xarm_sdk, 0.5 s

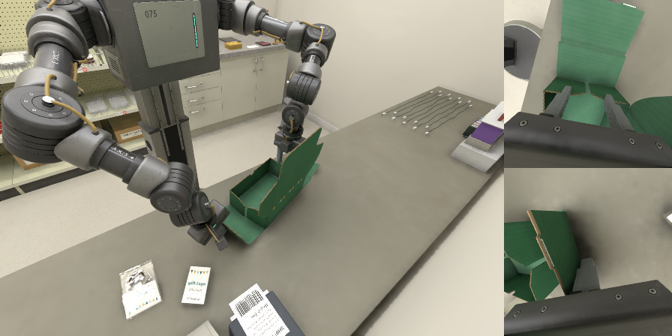R 557 -174 23, -5 42 -91, 10 -90 -42, 0. L 532 163 86, 5 -1 -100, 99 10 4, 61. Camera 883 -397 630, -52 54 -66, 69 72 4
right.set_servo_cartesian([556.7, -173.7, 22.8, -155.2, 0.0, 6.5])
right.set_gripper_position(0)
left.set_servo_cartesian([532.1, 162.6, 85.8, 177.4, 0.7, 95.5])
left.set_gripper_position(474)

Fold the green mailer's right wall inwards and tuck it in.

right.set_servo_cartesian([558.7, -152.9, 55.9, -143.2, -11.1, 6.7])
left.set_servo_cartesian([531.0, 163.7, 72.8, 177.3, 0.3, 95.6])
left.set_gripper_position(483)
